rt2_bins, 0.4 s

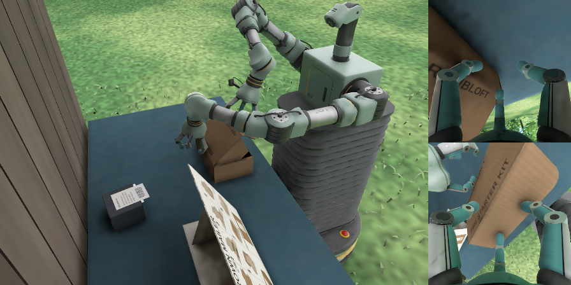R 457 3 187, 39 0 -92, -92 0 -39, 82, tips 0 -49 147, 43 25 146, -42 25 146. L 638 -30 93, 3 -34 -94, 100 0 3, 68, tips 0 42 146, 37 -21 147, -36 -21 147. Base. Camera 858 941 853, -24 -76 -61, -94 33 -3

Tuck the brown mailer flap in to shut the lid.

0 142 129 107 128 128 128 107 128 128 128 128 128 128 128 128 128 128 128 128 128 128 128 132 128 128 128 127 128 127 128 128 128 128 128 128
